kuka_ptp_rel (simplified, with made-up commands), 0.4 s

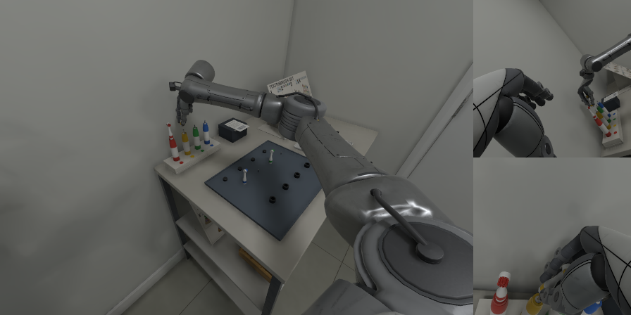R joints 76 50 -61 76 66 -61 55, 853 -237 201, 4 24 -97, 99 -10 2, 4, tips 17 39 133, 26 60 135, 6 57 136, -11 47 60. L joints 42 31 24 133 79 -93 4, 561 226 369, 42 -51 -75, -44 61 -66, 104, tips 9 10 133, 25 -112 135, 6 -113 135, -11 -113 131. Torso joints 683. Base. Head -32 37. Camera 130 -45 555, 67 -42 -61, -53 -85 0

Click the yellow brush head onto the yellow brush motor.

R: PTP_REL {A1 -0.76, A2 -0.62, A3 -0.68, A4 0.00, A5 -1.82, A6 0.43, A7 2.06}
R: GRIP(0.0)
R: SET_thumb({thumb_x -1.0, thumb_y -7.1, thumb_z 3.0})
R: SET_index({index_x 0.6, index_y 2.6, index_z 0.8})
R: SET_middle({middle_x 1.1, middle_y 3.2, middle_z 1.7})
L: PTP_REL {A1 -0.47, A2 -0.22, A3 0.05, A4 0.13, A5 -0.07, A6 0.11, A7 -0.35}
SET_torso({t1 3.3})
